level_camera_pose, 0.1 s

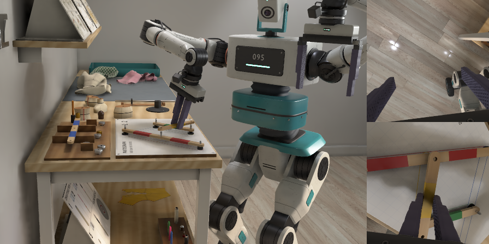R -9 387 1520, -22 95 21, -69 -31 66, 20. L 380 179 1142, 0 100 0, -76 0 65, 128. Base. Camera 452, 1 24 97, 100 -3 0
R498597630478595521431469566020 L595545536500600500424500565128 B500500500

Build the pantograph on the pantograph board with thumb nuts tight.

R498598630478595521431469565000
